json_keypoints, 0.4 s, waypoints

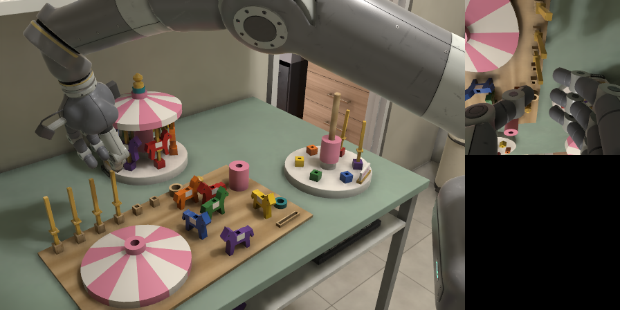R 773 -80 179, 1 -29 -96, 90 -41 13, 21, tips 0 -24 176, 30 22 178, 0 21 178, -30 22 178. Base. Camera 273 569 635, 29 -82 -50, -94 -34 1
{"arm": {"points": [772.1, -45.3, 294.2, 754.5, -71.7, 176.7, 791.8, -88.7, 182.2], "thumb": [0.0, -24.0, 176.4], "index": [30.3, 22.1, 178.4], "middle": [0.0, 20.7, 177.9], "ring": [-30.3, 21.7, 178.4]}, "base": [0.0, 0.0, 0.000]}

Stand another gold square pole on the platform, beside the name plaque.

{"arm": {"points": [772.5, -45.3, 237.6, 754.9, -71.7, 120.0, 792.2, -88.7, 125.5], "thumb": [0.0, -24.1, 176.4], "index": [30.3, 22.9, 178.4], "middle": [0.0, 20.3, 177.7], "ring": [-30.3, 21.6, 178.4]}}
